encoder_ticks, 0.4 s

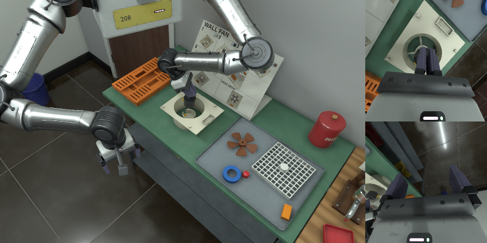R joints 51 48 -66 111 -116 91 49, 463 -231 228, 2 2 -100, 15 -99 -2, 94. L joints 68 13 -129 134 47 -109 6, 231 124 168, 33 42 -85, 79 -62 0, 6. Torso joints 557. Base. Camera 945 -237 958, -58 26 -77, 41 91 0
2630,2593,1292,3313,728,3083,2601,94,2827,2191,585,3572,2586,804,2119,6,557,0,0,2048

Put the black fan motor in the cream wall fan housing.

2630,2593,1292,3313,728,3083,2601,94,2806,2189,566,3539,2560,823,2116,4,557,0,0,2048
